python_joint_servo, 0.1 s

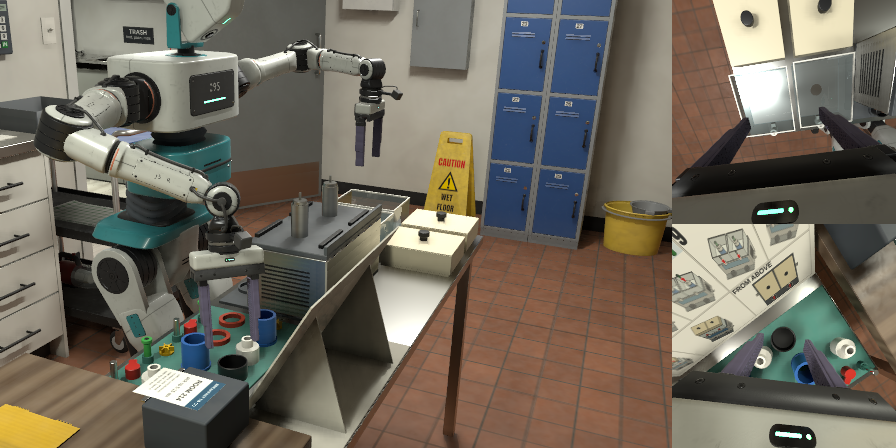R joints 88 72 -110 95 76 -65 75, 463 -469 83, 14 -14 -98, -72 -70 0, 75. L joints 129 74 -128 104 99 -88 25, 413 423 241, 0 0 -100, -2 -100 0, 128. Torso joints 359. Base. Camera 1041 -1440 687, -34 88 -32, 93 37 3
right.servo_j([1.542, 1.249, -1.921, 1.661, 1.321, -1.137, 1.301])
right.gripper.move(0.075)
left.servo_j([2.250, 1.297, -2.237, 1.811, 1.733, -1.528, 0.430])
left.gripper.move(0.128)
torso.move(0.359)
base.move(0.000, 0.000, 0.000)

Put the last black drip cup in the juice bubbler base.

right.servo_j([1.501, 1.231, -1.929, 1.642, 1.305, -1.093, 1.315])
